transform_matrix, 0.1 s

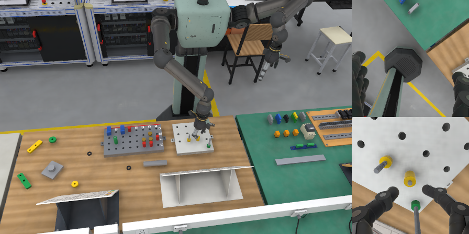R 612 -69 84, 0 0 -100, -64 77 0, 35, tips 0 -27 145, 23 102 129, 0 26 147, -23 103 129. L 405 329 354, 0 0 -100, 72 -69 0, 126, tips 0 76 145, 23 -74 147, 0 -74 147, -23 -74 147. Base. Camera 1535 -375 1379, -63 11 -77, 13 99 4
right matrix: -0.769 -0.639 0.003 0.612 -0.639 0.769 0.003 -0.069 -0.004 0.001 -1.000 0.084; gripper: 0.035; thumb: 0.000 -0.027 0.145; index: 0.023 0.102 0.129; middle: 0.000 0.026 0.147; ring: -0.023 0.103 0.129
left matrix: 0.690 0.724 -0.001 0.405 0.724 -0.690 0.001 0.329 0.000 -0.001 -1.000 0.354; gripper: 0.126; thumb: 0.000 0.076 0.145; index: 0.023 -0.074 0.147; middle: 0.000 -0.074 0.147; ring: -0.023 -0.074 0.147
base: 0.000 0.000 0.000

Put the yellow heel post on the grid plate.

right matrix: -0.764 -0.646 0.002 0.611 -0.646 0.764 0.002 -0.070 -0.003 0.001 -1.000 0.074; thumb: 0.000 -0.026 0.145; middle: 0.000 0.025 0.147
left matrix: 0.690 0.724 -0.001 0.404 0.724 -0.690 0.001 0.330 0.001 -0.001 -1.000 0.354
